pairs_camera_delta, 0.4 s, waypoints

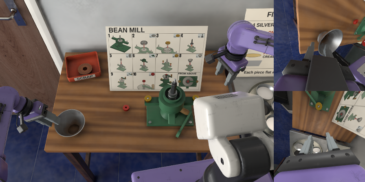R 321 -53 912, 4 55 84, -45 -74 50, 44. L -337 124 997, 52 47 71, 85 -27 -44, 35. Base. Camera 979, -3 -54 -84

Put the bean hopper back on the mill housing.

R: position x=+0 y=+0 z=+0 rotation rx=+0.3 ry=-0.3 rz=-0.7 | L: position x=+12 y=+12 z=+19 rotation rx=+0.4 ry=-0.4 rz=-0.4 | base forward=+0 left=+0 turn_left=+0.0
